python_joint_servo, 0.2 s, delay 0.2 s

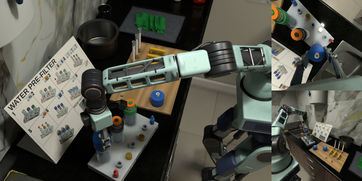R joints -49 58 -42 56 36 78 156, 585 334 163, 0 0 -100, -63 78 0, 58. Torso joints 406. Base. Camera 370 883 1082, 11 -65 -75, -98 -17 0
arm.servo_j([-0.863, 1.009, -0.741, 0.970, 0.625, 1.358, 2.721])
arm.gripper.move(0.058)
torso.move(0.406)
base.move(0.000, 0.000, 0.000)

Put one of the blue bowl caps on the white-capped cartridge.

arm.servo_j([-0.864, 1.010, -0.741, 0.966, 0.625, 1.360, 2.725])
arm.gripper.move(0.069)
